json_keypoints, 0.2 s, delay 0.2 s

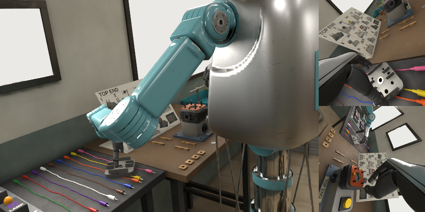R 408 -156 236, 42 3 -91, 30 94 17, 2, tips 16 34 122, 17 59 123, 6 44 73. L 405 355 63, 3 -2 -100, -81 59 -4, 96, tips 15 12 123, 21 -102 125, 4 -102 125. Base. Camera -465 761 498, 79 -56 -26, -60 -79 -10
{"right": {"points": [357.8, -159.2, 344.8, 404.4, -166.3, 233.9, 411.1, -145.5, 237.6], "thumb": [15.8, 34.4, 122.4], "index": [16.7, 59.2, 123.4], "middle": [6.3, 43.8, 73.4]}, "left": {"points": [401.1, 357.6, 182.6, 358.3, 388.8, 60.3, 452.0, 320.7, 65.1], "thumb": [14.6, 12.4, 122.8], "index": [21.0, -102.4, 125.0], "middle": [4.1, -101.8, 125.3]}, "base": [0.0, 0.0, 0.000]}

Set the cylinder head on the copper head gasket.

{"right": {"points": [350.1, -129.9, 325.1, 413.0, -131.9, 221.7, 413.6, -100.9, 226.2], "thumb": [14.7, 28.0, 124.5], "index": [14.9, 65.5, 125.5], "middle": [6.3, 43.8, 74.4]}, "left": {"points": [355.6, 389.8, 194.5, 339.9, 401.3, 67.8, 411.0, 349.3, 86.2], "thumb": [15.4, -0.5, 124.5], "index": [21.1, -83.6, 125.2], "middle": [4.1, -81.7, 125.0]}, "base": [-0.2, 0.1, 0.000]}
